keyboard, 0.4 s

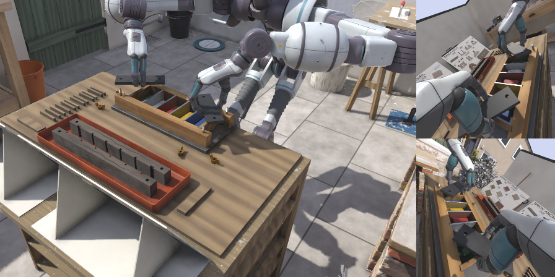R -216 628 1192, 0 100 -9, 10 -9 -99, 49, tips 21 24 153, 29 92 154, 6 93 154. L 29 626 1018, -8 100 -3, 97 8 24, 49, tips 21 -23 153, 30 -92 155, 6 -92 154. Base. Camera 1571, 3 60 80, 100 -4 0

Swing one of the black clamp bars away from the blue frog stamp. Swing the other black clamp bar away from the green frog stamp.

R> a9 w6 q16 x15 thumb -2 0 0 L> d9 s5 e16 x14
